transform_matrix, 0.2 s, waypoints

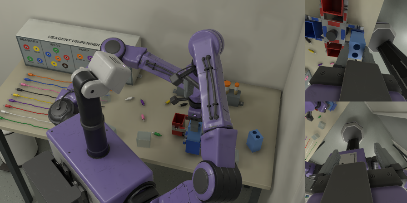R 333 -131 560, 0 0 -100, 0 -100 0, 94. L 498 40 184, 0 0 -100, -82 -57 0, 38. Base. Camera -264 -684 1414, 42 55 -72, 78 -63 -2
right matrix: 1.000 0.001 0.000 0.333 0.001 -1.000 0.001 -0.131 0.000 -0.001 -1.000 0.560; gripper: 0.094
left matrix: 0.574 -0.819 0.003 0.498 -0.819 -0.574 0.003 0.040 0.000 -0.004 -1.000 0.184; gripper: 0.038
base: 0.000 0.000 0.000

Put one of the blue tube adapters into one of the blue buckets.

left matrix: 0.574 -0.819 0.004 0.498 -0.819 -0.574 0.002 0.040 0.001 -0.004 -1.000 0.180; gripper: 0.027
base: 0.000 0.000 0.001
